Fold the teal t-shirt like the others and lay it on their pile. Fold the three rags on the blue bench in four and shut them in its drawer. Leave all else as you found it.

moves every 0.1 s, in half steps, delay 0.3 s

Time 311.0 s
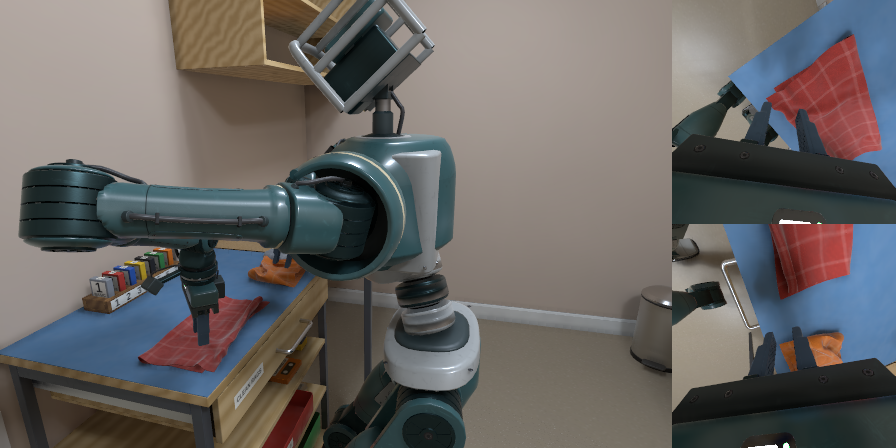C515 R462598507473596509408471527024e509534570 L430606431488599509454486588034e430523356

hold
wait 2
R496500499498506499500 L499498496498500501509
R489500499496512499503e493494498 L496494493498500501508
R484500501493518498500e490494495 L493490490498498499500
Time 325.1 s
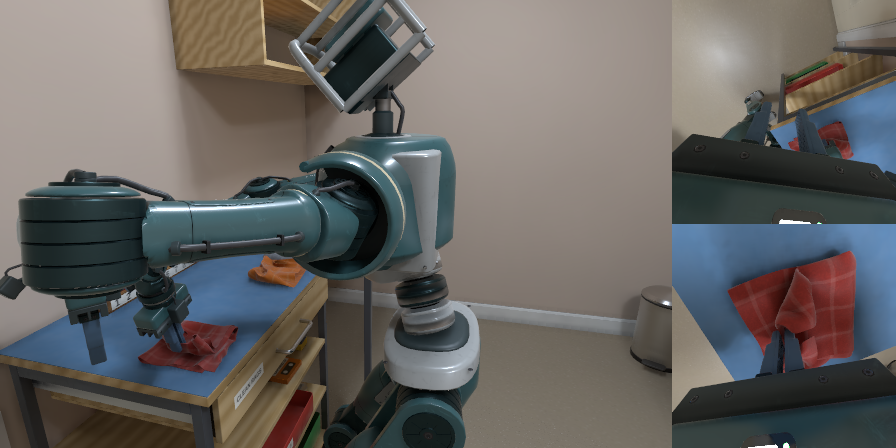C515 R415618441508597524528475593005e457548485 L405588390500600500445500584034e449522329

R497504489492498502510
R491502478487500504500
R490502466481500506500
R486502454477500507500
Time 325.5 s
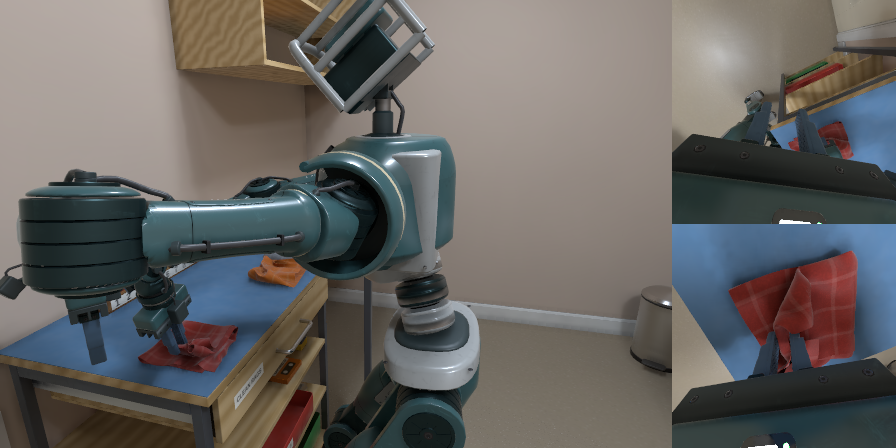C515 R415618441507597523528476593017e458549485 L405588390500600500445500584034e449522329

R486500454479500506500
R490492467481500506500
R495482485485500505500
R498466499489500505500
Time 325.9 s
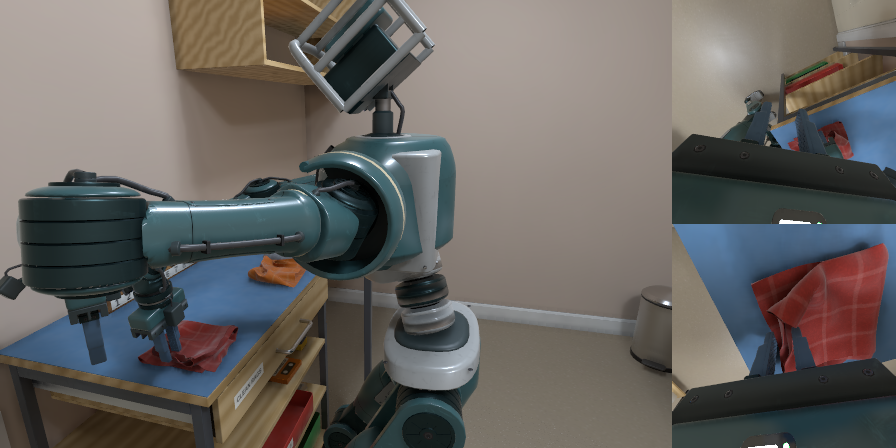C515 R413619434504599511528489595022e458549485 L405588390500600500445500584034e449522329

R501454502490500503500
R503452510492500502500
R505458515
R506464521496500501500
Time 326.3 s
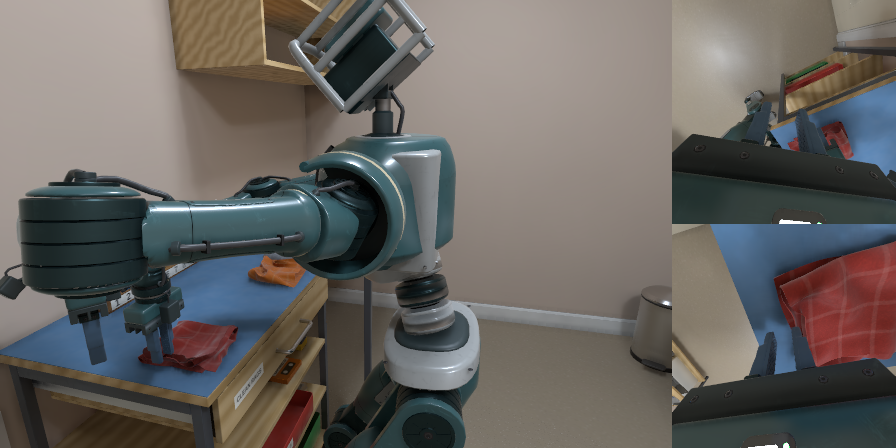C515 R412615430500600500529500596022e457548489 L405588390500600500445500584034e449522329

R507470523
R504478522498500501500
R505486517498500501500
R503494510
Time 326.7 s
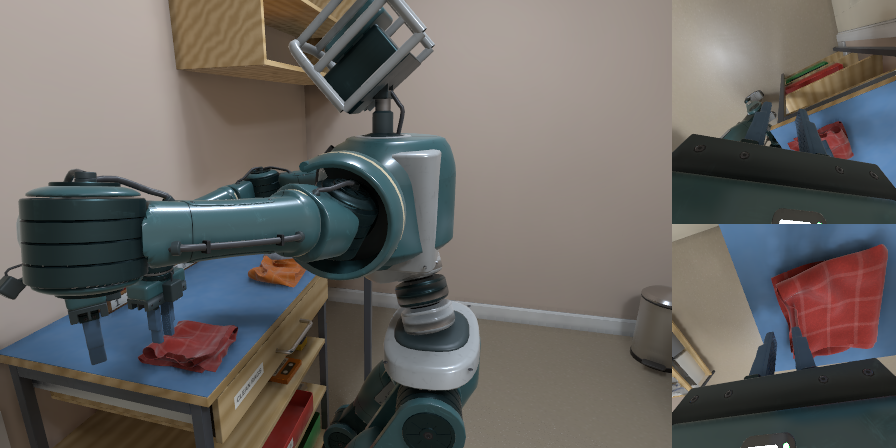C515 R413606433498600496528505596022e456544497 L405588390500600500445500584034e449522329

hold
hold
hold
B496501500
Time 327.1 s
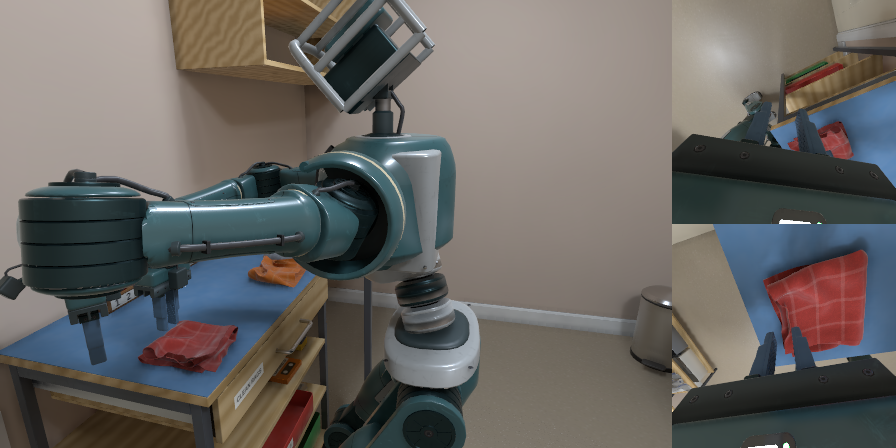C515 R414602437498600494528506596022e456542503 L405588390500600500445500584034e449522329

B486505500
B471510500
R503498497500500500500 B457515500
B449518500
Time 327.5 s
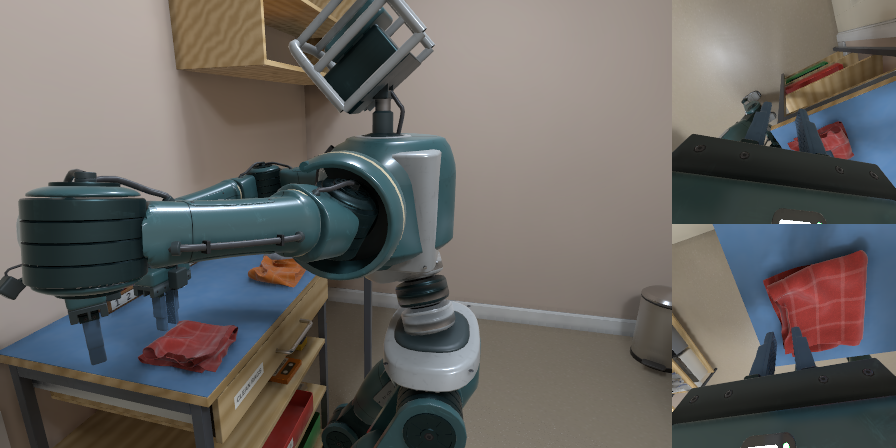C515 R414602436498600494529506596022e456542502 L405588390500600499445500584034e450522329

R502498499 B446519500
B449518501
B458515501
B471510500
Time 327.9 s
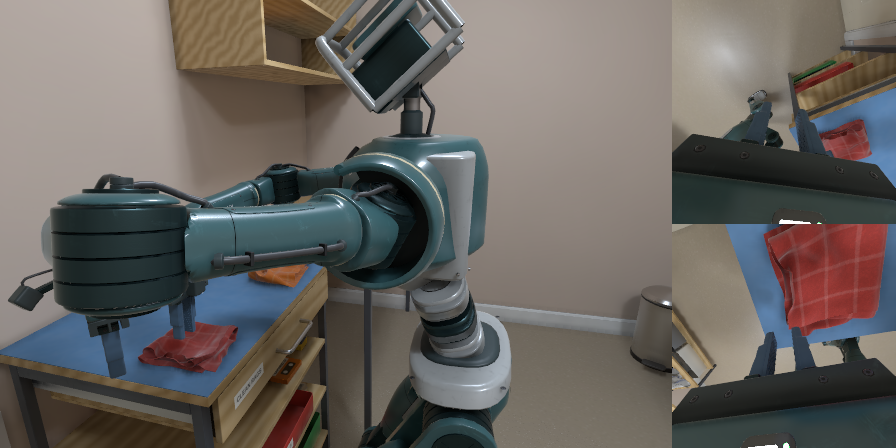C515 R427602426498600494529506596022e470542492 L419588380500600499445500584034e463522319

B486505500
hold
hold
hold
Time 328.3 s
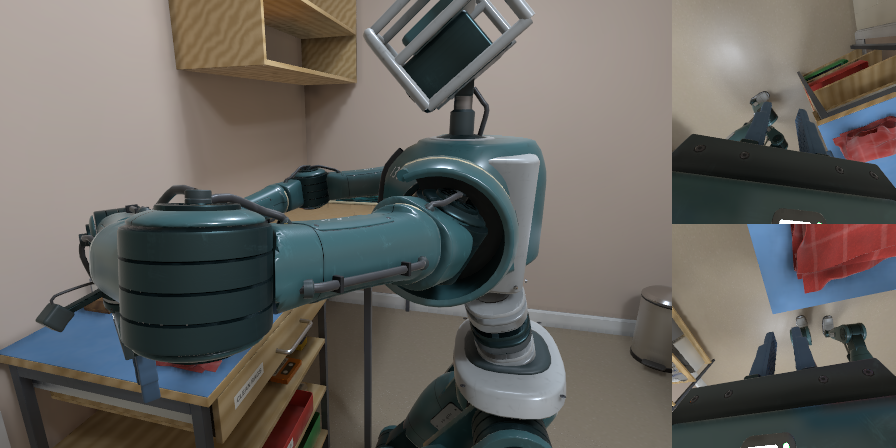C515 R443602414498600494528506596022e485542481 L435588367499600500445500584034e479522307

hold
hold
hold
R507500515496504501500
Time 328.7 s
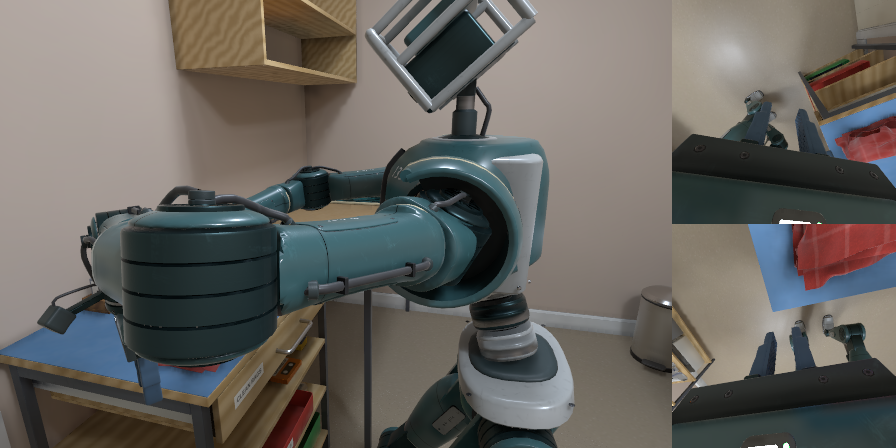C515 R443602414498600494528506596022e486542480 L435588367500600500445500584034e480522307

R514500531493510504500
R519500551490516507500
R527500561488520508503
R535502573485524507500
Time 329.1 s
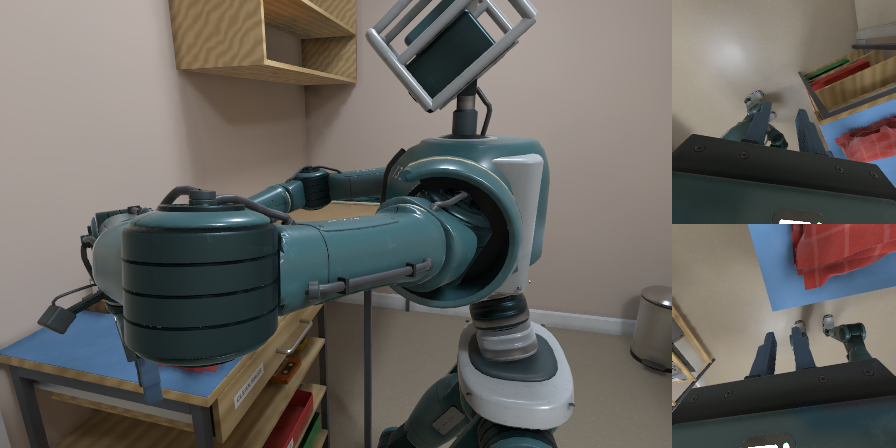C515 R444602415498600493529507595022e486542482 L435588367500600500445500584034e480522307

R539502580483526507500
R537502583482528510500
R539502580482528510500
R540504578482528510500
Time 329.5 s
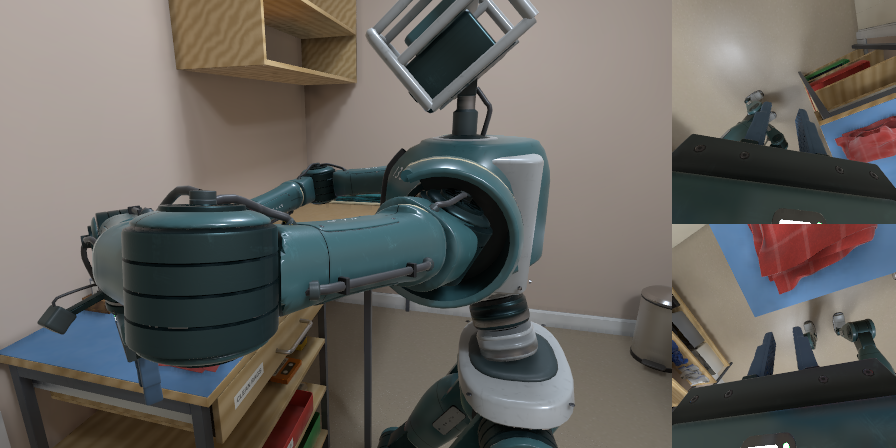C515 R450602427491598485542517589025e491543501 L435588367500600500445500584034e480522307

R540504578482528510503
R540506578482528510500
R542508577482528510500
R545512574484528509500
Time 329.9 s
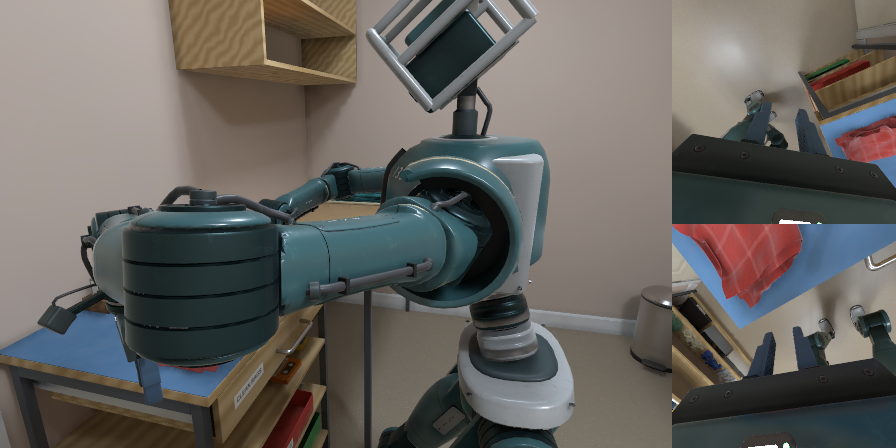C515 R458602445479595475557533576025e505546524 L435588367500600500445500584034e480522307

R547516573484528509500e612504560
R547520573482528510500e620500552
R547524572482528510503e623498542
R546528570484528509500
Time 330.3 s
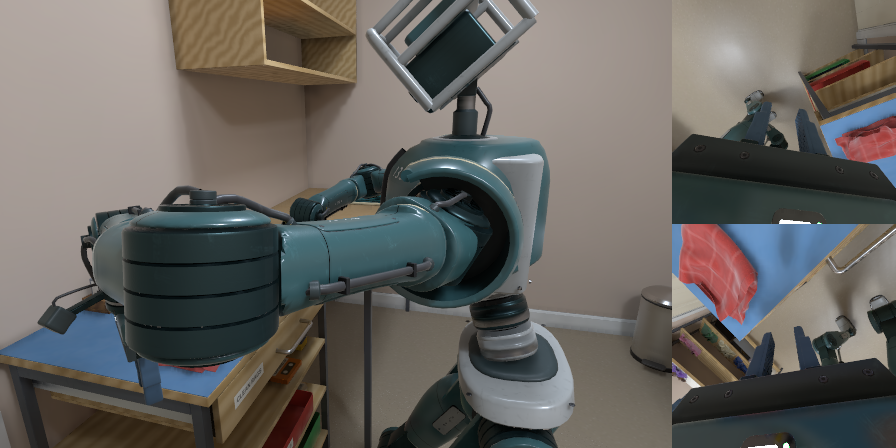C515 R467604461466589468568546557028e526549541 L435588367500600500445500584034e480522307

R544530568484526511500
R541532567483526512500
R537534566482528510500
R531538562482528510500
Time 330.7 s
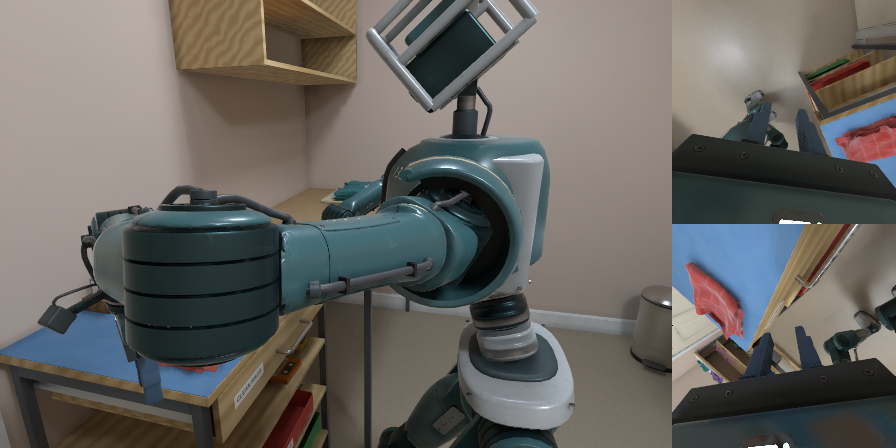C515 R477609476453581465574557535031e551549550 L435588367500600500445500584034e480522307

R526538557484526509503
R517530541490518507500
R509518522495512504500
R504512513497506503500
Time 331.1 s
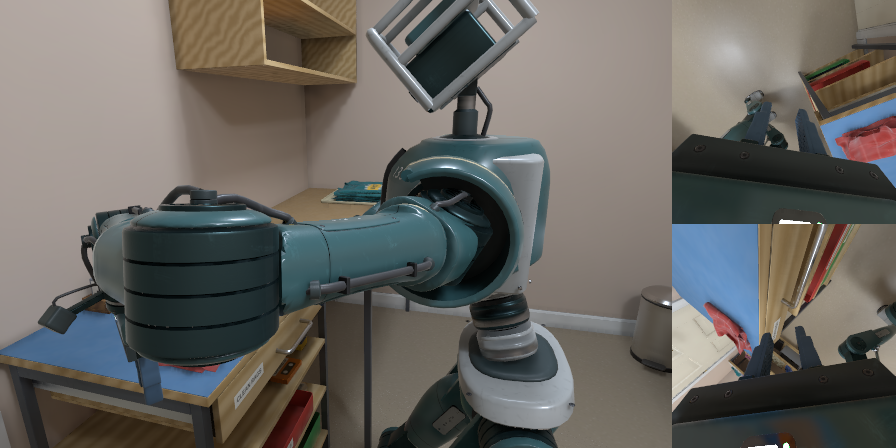C515 R484614488442574465574565515031e571546551 L435588367500600500445500584034e480522307

R503512511496506501500
R503514511496506501500
R503512510497504503500
R503512511497504503500e513510496
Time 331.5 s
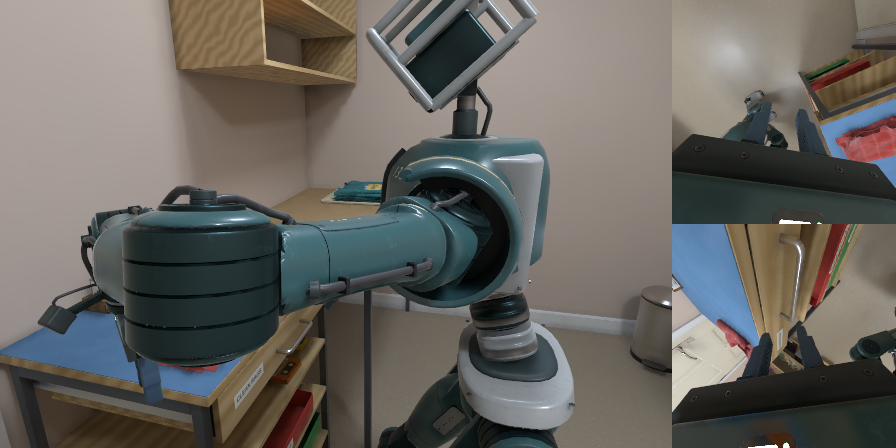C515 R487620495434568468572570501034e576545550 L435588367500600500445500584034e480522307

R506512513496506501500e519514494
R506514513496506501500e521516494
R503514511497506503503e520520492
R505518509497506503500e524528489
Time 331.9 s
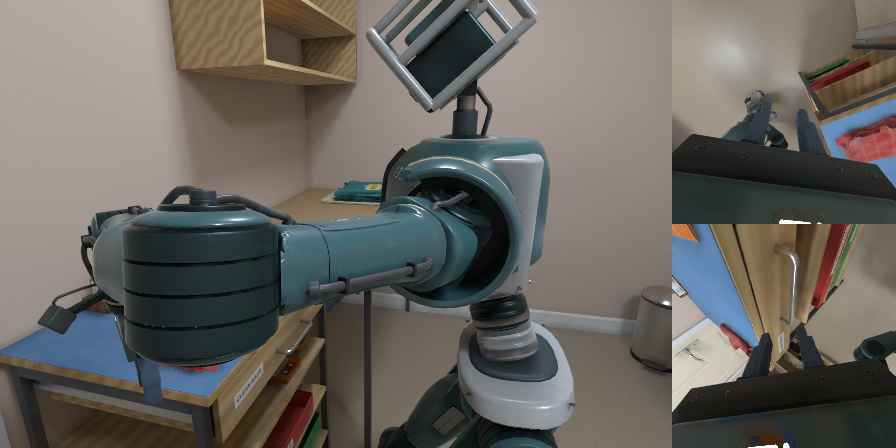C515 R487623498432566468571571496034e577546550 L435588367500600500445500584034e480522307

R505524511494510502500e531538484
R506526513492512502500e532542480
R506528513493512504500e533542478
R504526513493510504500e527536479
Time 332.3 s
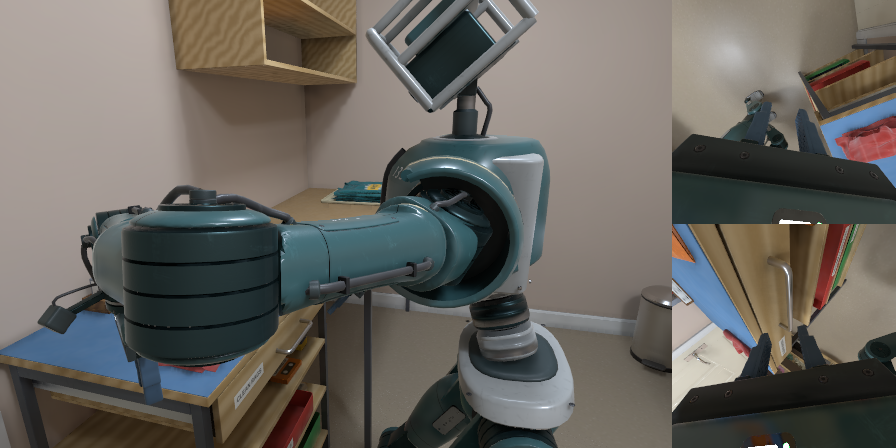C515 R488626500430564469569572491037e582550548 L435588367500600500445500584034e480522307

R492534507497508503500
R471542494
R457540484500502500500e475564480
R457530482e473558481
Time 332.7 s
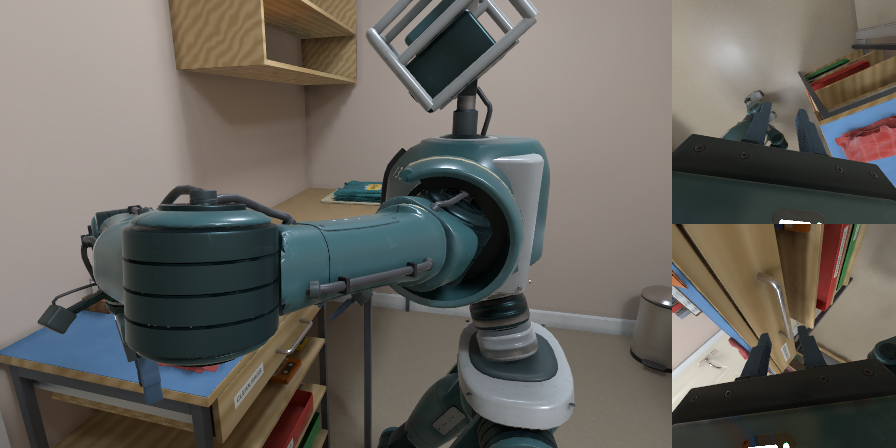C515 R489632503426561472567572482037e589558544 L435588367499600500445500584034e480522307

R471520486e481538487
R488508493e492516494
Re499502498
hold
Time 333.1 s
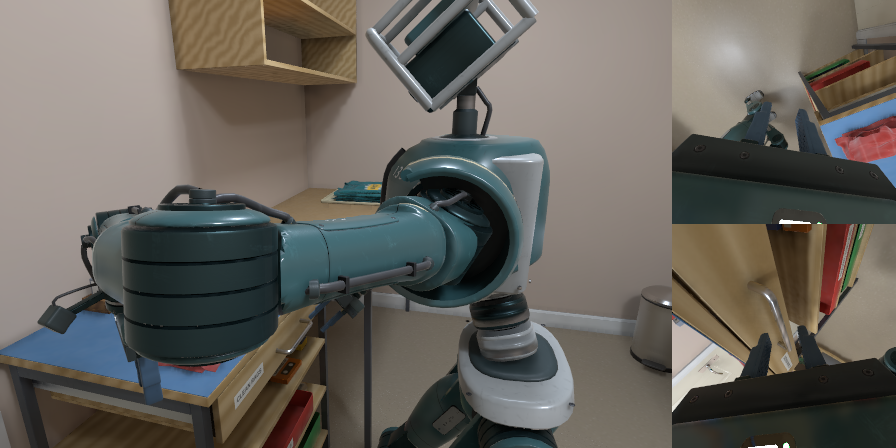C515 R482639501425560473566573480037e585571540 L435588367500600500445500584034e480522307

R500500500500500500493
R498502499
R494502495
R491502492498498501500
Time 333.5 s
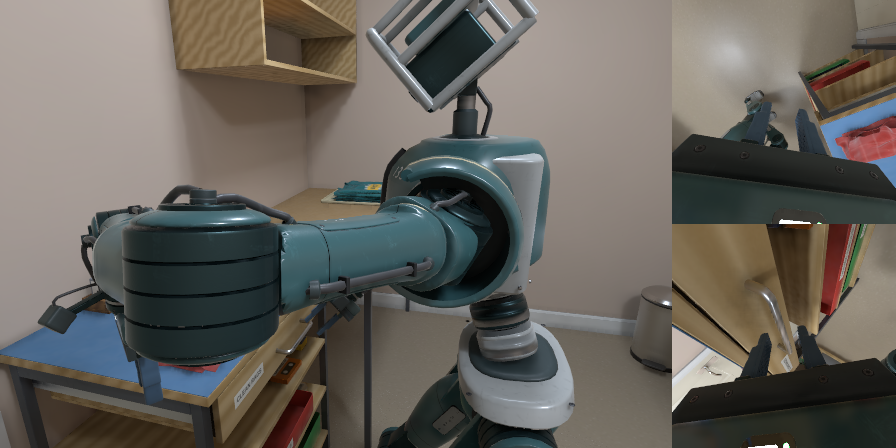C515 R480640500425560473566573480037e584573539 L435588367499600500445500584034e480522307

R491504492e496514493
R490504495
R492504494
R490504495
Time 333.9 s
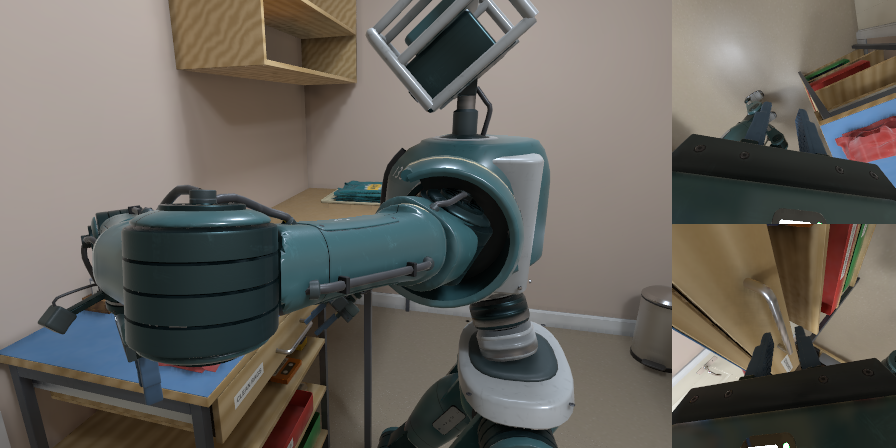C515 R479641499425560472566573480030e583574539 L435588367500600500445500584034e480522307

R492506494
R492506494
R490506495e497516490
R491506497500500500497e498516488
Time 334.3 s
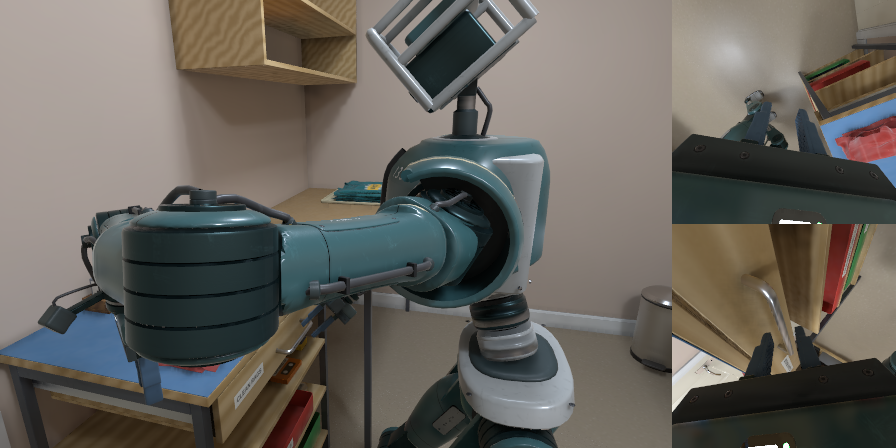C515 R477641498425560472566573480030e582577537 L435588367500600500445500584034e480522307

R491508498
R493508498
R491508497
R491508497
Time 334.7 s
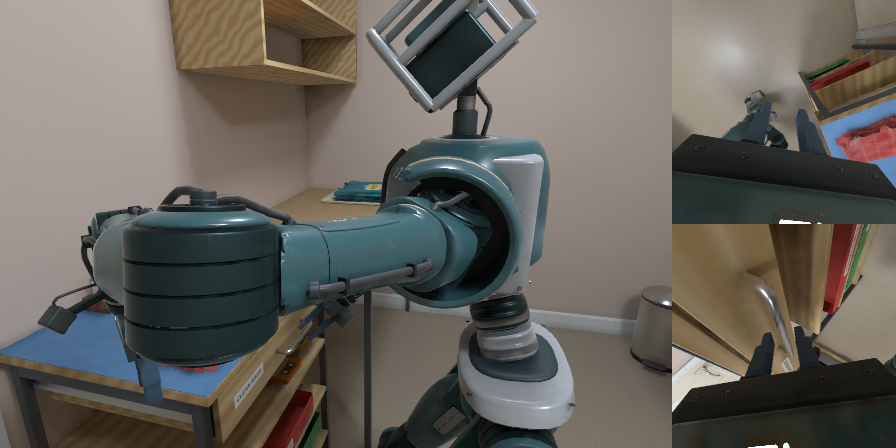C515 R475643497425560472566573480027e581579535 L435588367500600500445500584034e480522307

R491508498
R494506500
R498502499
hold
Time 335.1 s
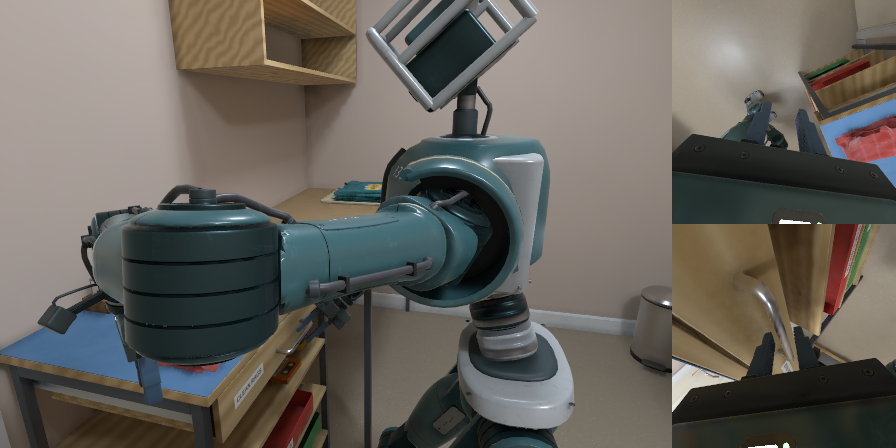C515 R473644496425560472566573480027e580581534 L435588367500600500445500584034e480522307

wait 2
R498502501500500500492
R496502499500500500486
R496502499
R496502499
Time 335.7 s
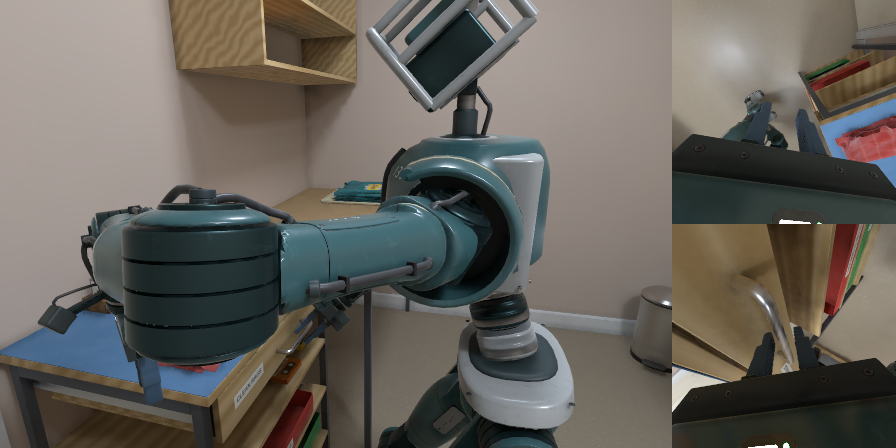C515 R472645496425560472566573480027e579582534 L435588367500600500445500584034e480522307

hold
hold
R500500500500500500487
hold
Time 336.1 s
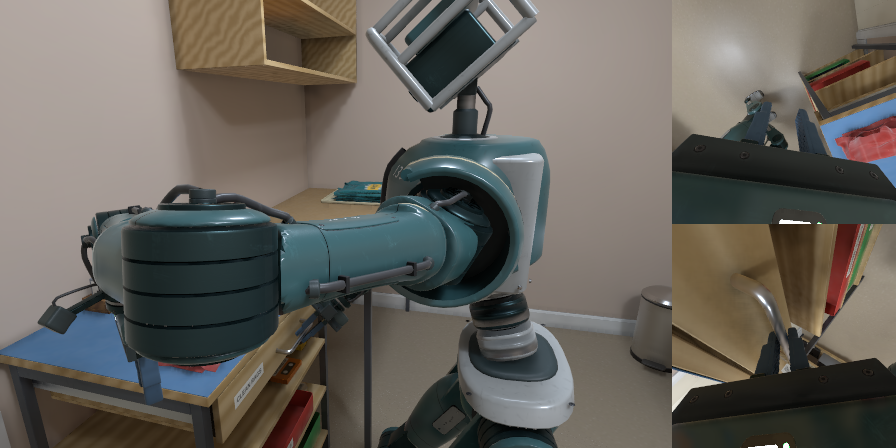C515 R472645496425560472566573480013e578583534 L435588367500600500445500584034e480522307

hold
hold
hold
hold
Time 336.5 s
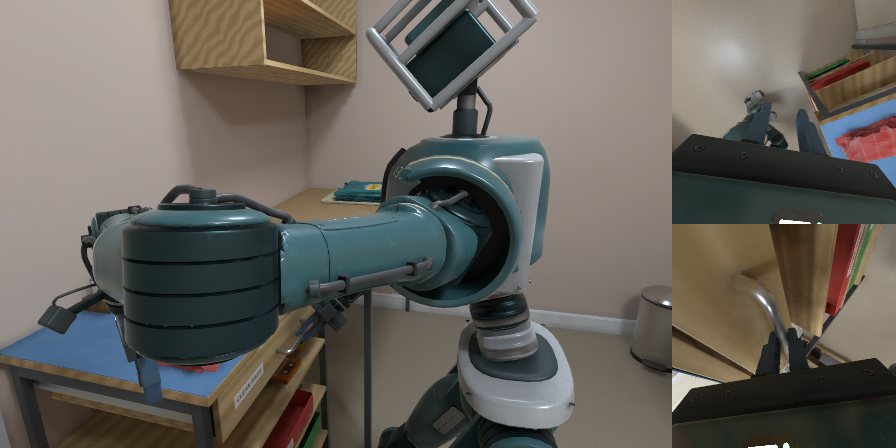C515 R471645496425560472565573480012e578583534 L435588367500600500445500584034e480522307

R506502498
R511502497
R521502494
R531502491
R536502489e533500490
R538502488
R540502488
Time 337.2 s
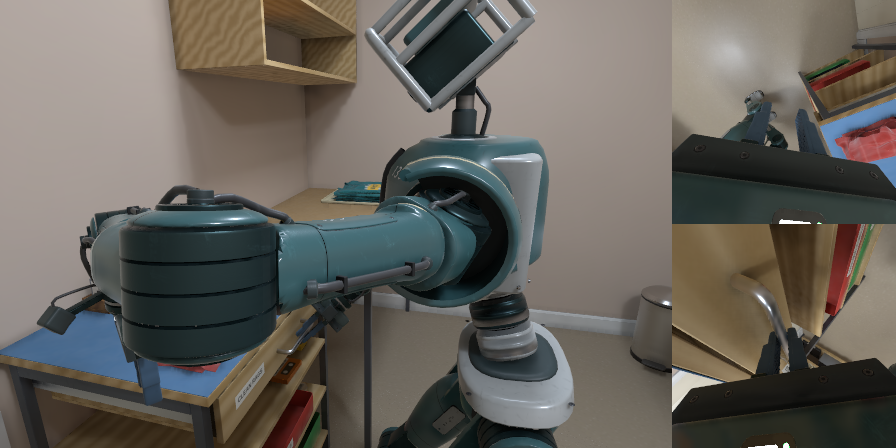C515 R473645496424559472565573480012e579583533 L435588367500600500445500584034e480522307

R540502488e538500487
R540502488
R540502488
R540502488e535496485
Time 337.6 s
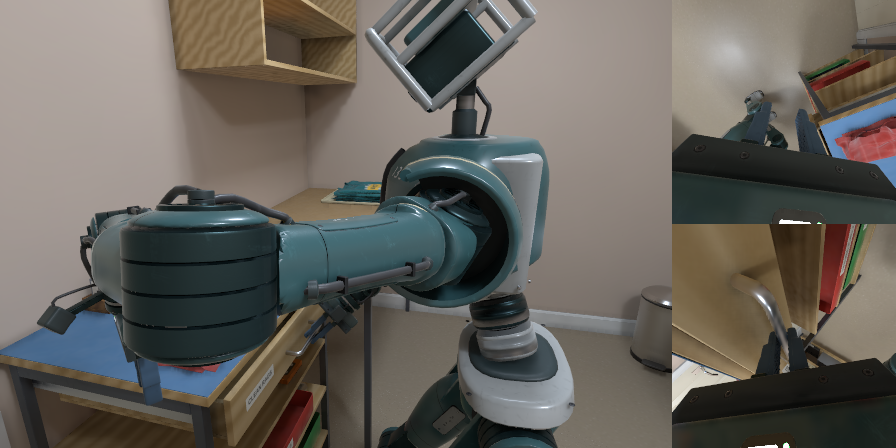C515 R478645494424559473565574480012e585583531 L435588367500600500445500584034e480522307

R540502488
R540502486
R540502486e535492483
R540502488e535492483
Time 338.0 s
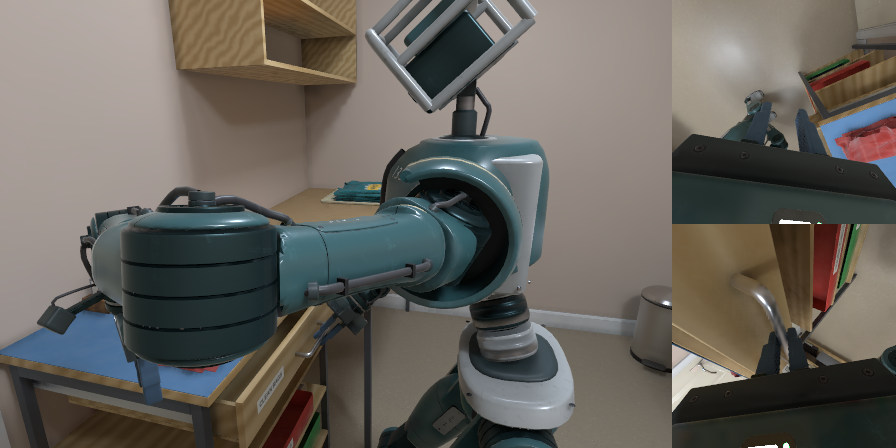C515 R485645492424559473565574480012e592584527 L435588367500600500445500584034e480522307

R542502485499498496500e535492483
R540502486e533492484
R540502486e531488486
R538502487e527484492
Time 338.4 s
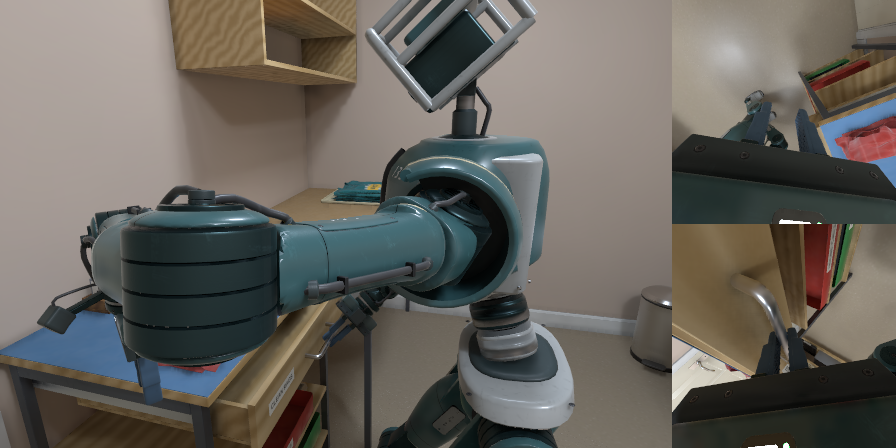C515 R491645490424559473565574480012e599583524 L435588367500600500445500584034e480522307

R536500489e524484495
R530502489e519488494
R522502491e515492495
R517502493e510492499
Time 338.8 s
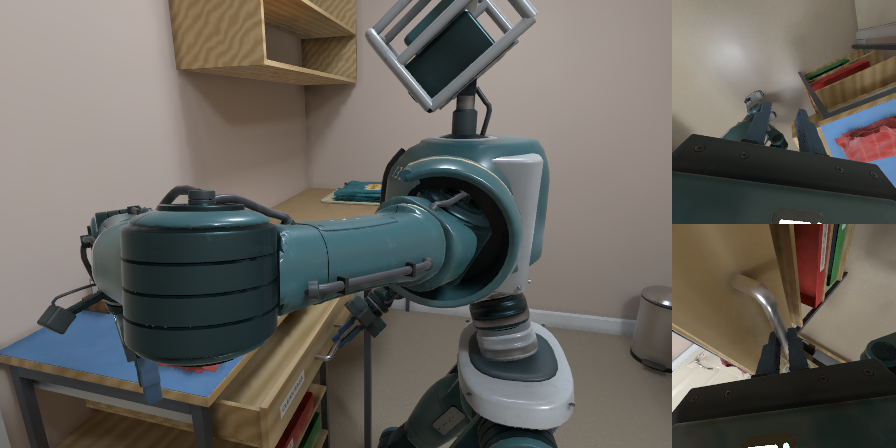C515 R496645489424559473565573480012e605582520 L435588367500600500445500584034e480522307

Re506494500
hold
hold
hold
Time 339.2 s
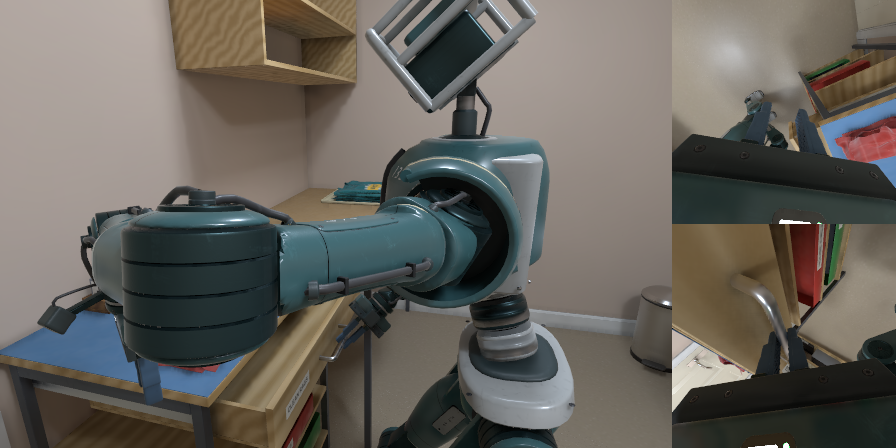C515 R499645488424559473565573480012e607581519 L435588367500600500445500584034e480522307

R517502493
R520502492
R522502491
R522500491
R522500491
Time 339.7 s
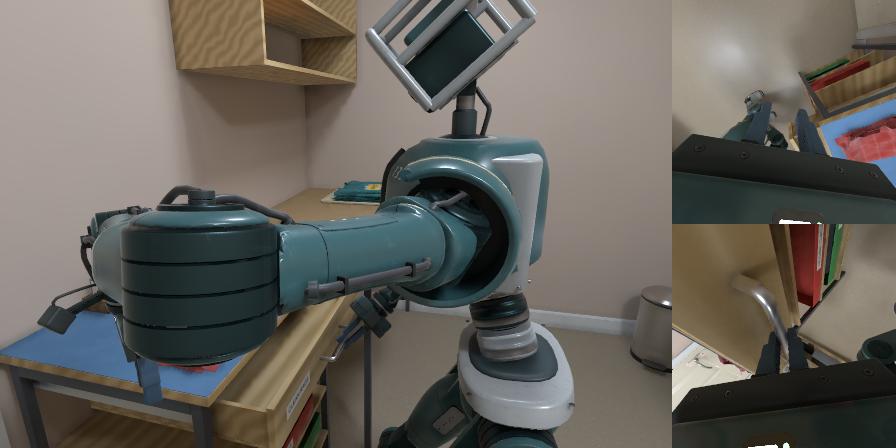C515 R499645488424559473565573480012e607581519 L435588367500600500445500584034e480522307

R522500491
R522500491
R522500491
R522500491
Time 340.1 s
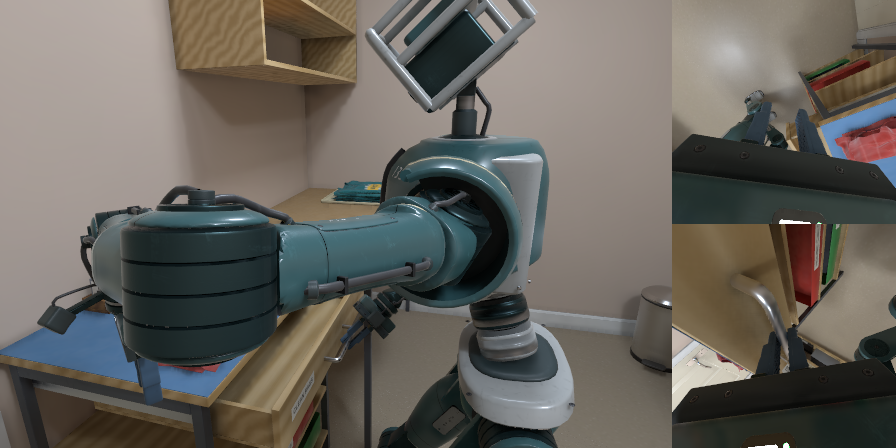C515 R502645487424560473565573480012e609580518 L435588367500600500445500584034e480522307

R520500492
R520500492
R522500491
R522500491
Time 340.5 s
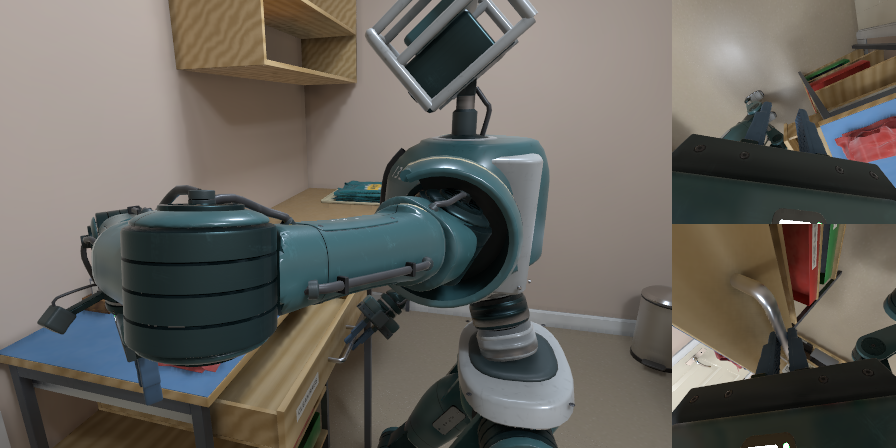C515 R504645486424560473565573480012e611579517 L435588367500600500445500584034e480522307

R522500491
R522500491
R522500491
R522500491
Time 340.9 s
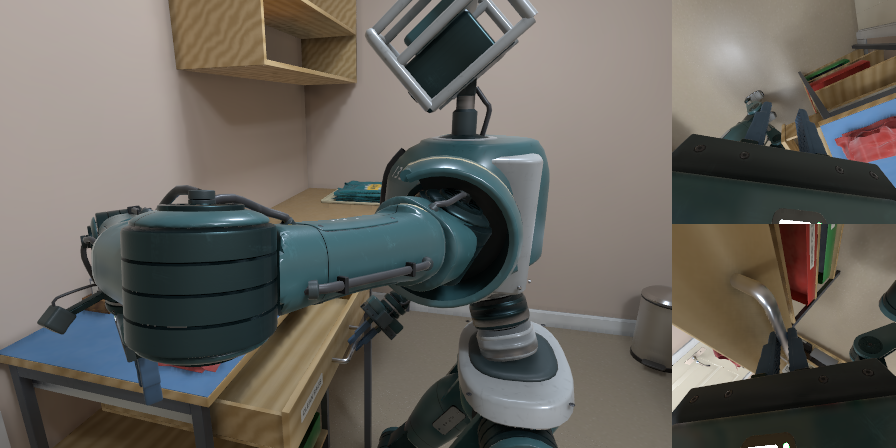C515 R507645485424560473565573480012e613578516 L435588367500600500445500584034e480522307

R522500491
R522500491
R520500492
R522500491
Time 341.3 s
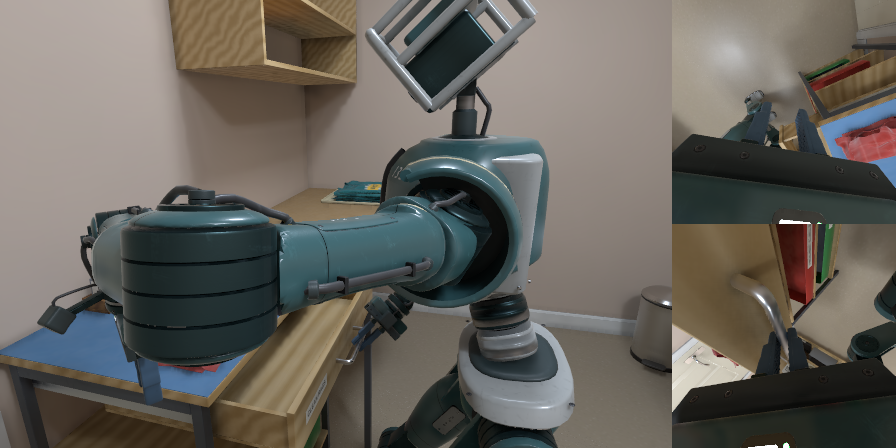C515 R509646485424560473565573480012e615576516 L435588367500600500445500584034e480522307

R522500491
R522500491
R520500492501498496500
R522500491
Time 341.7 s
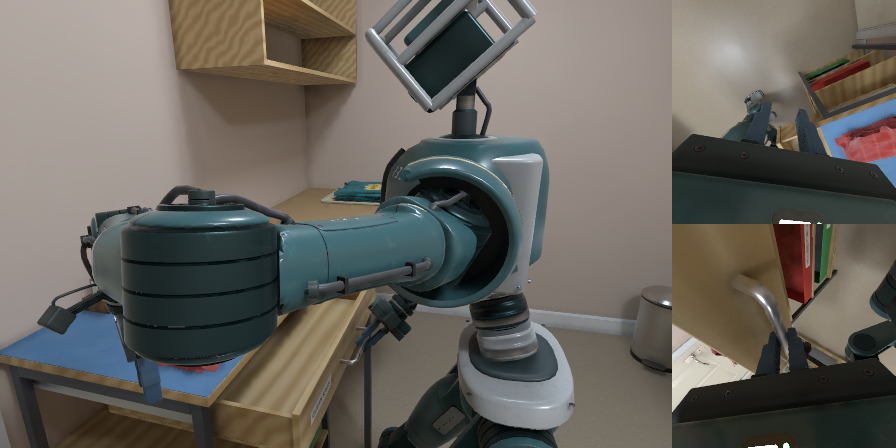C515 R512646484424560473565573480012e616575515 L435588367500600500445500584034e480522307

R522500491
R522500491
R522500491
R522500491
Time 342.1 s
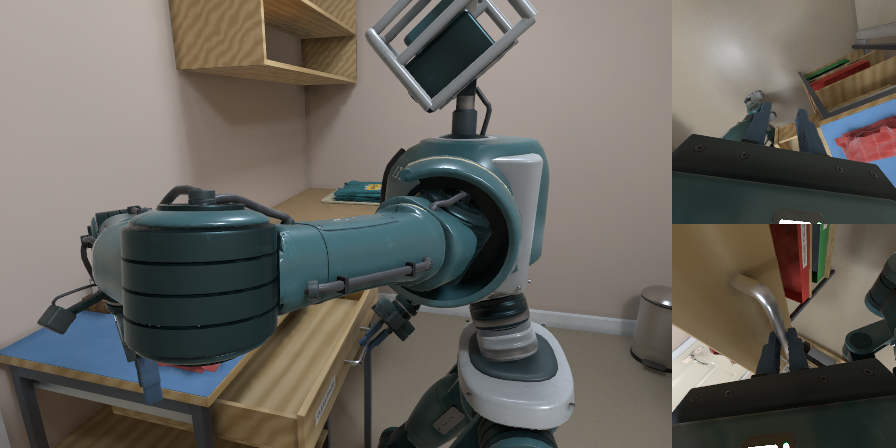C515 R513646483425560473566573480012e618574514 L435588367500600500445500584034e480522307

R522500491
R522500491
R522500491
R522500491
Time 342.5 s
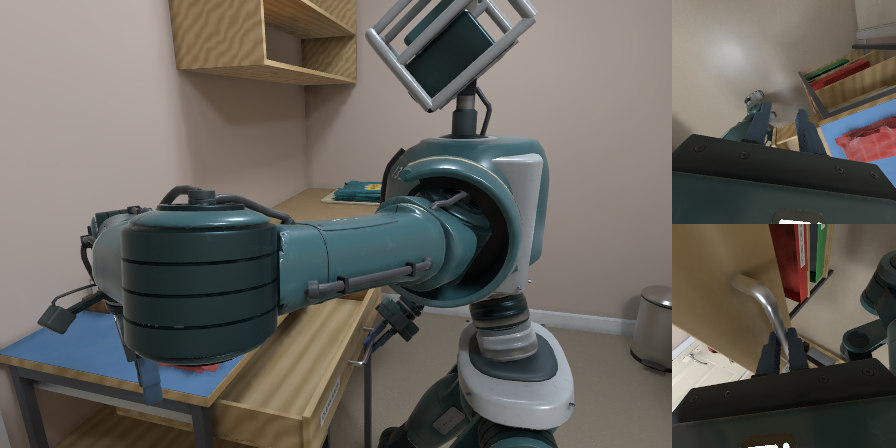C515 R516646482425560473566573480012e619572513 L435588367500600500445500584034e480522307

R522500491
R522500491
R520500492
R520500492
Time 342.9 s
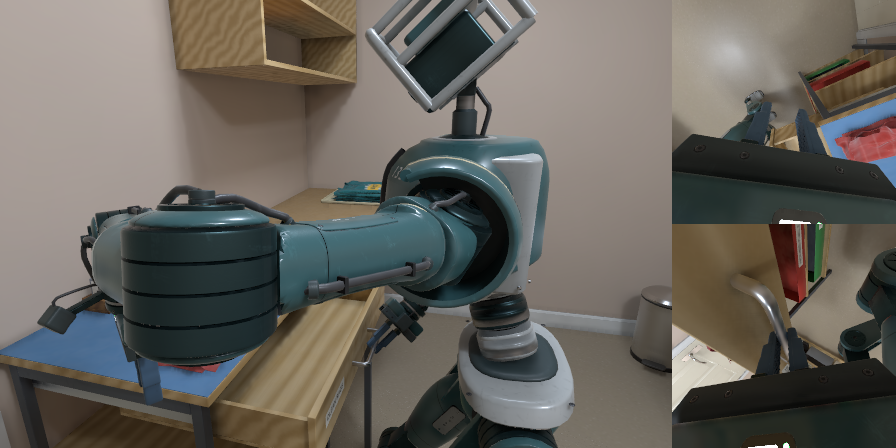C515 R519646482425560473566573480012e621571513 L435588367500600500445500584034e480522307

R522500491
R522500491
R522500491
R522500491
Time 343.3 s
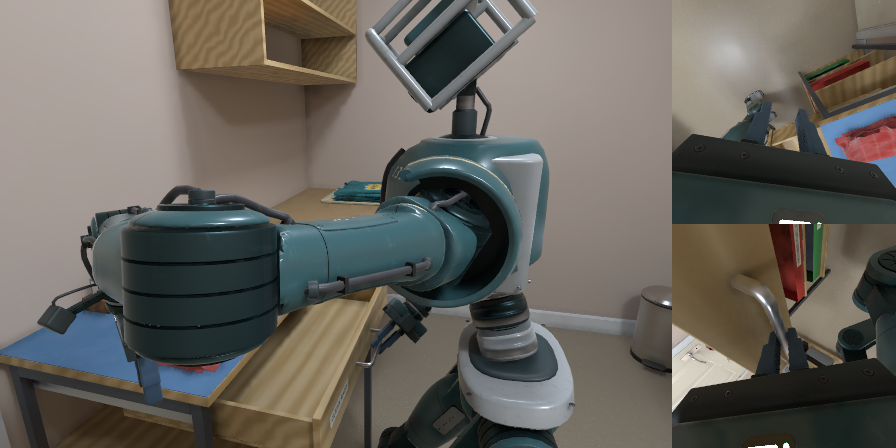C515 R521646481425560473566573480012e622569512 L435588367500600500445500584034e480522307

R522498491
R522498491
R522498491
R522498491
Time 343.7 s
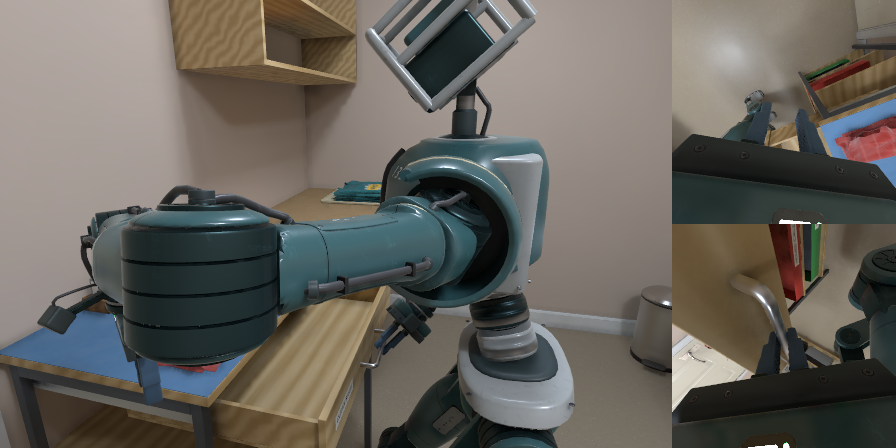C515 R523646480425560473566573480012e623568512 L435588367500600500445500584034e480522307

R520498492
R520498492
R522498491
R522498491
